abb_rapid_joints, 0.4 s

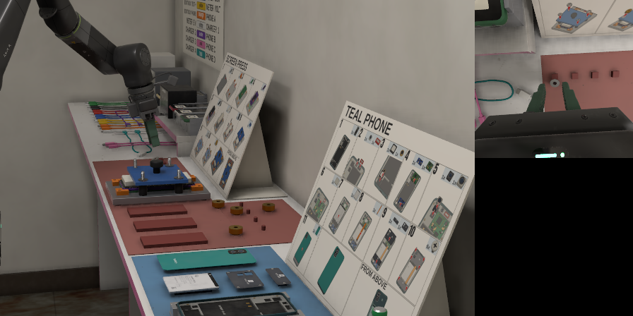R joints -44 48 74 -12 49 51, 566 358 56, 23 1 -97, 2 -100 0, 30. Torso joints 354. Base. Camera 206 -1673 498, 27 93 -23, 96 -28 1
MoveAbsJ [-44.4,48.1,73.9,-12.1,48.7,50.6], vmax, fine, tool0;
g_MoveTo 29.7;
Set_torso [354.0];
Set_base [0.0,0.0,0.0];

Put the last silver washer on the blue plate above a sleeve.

MoveAbsJ [-44.4,48.4,74.3,-12.6,48.2,51.5], vmax, fine, tool0;
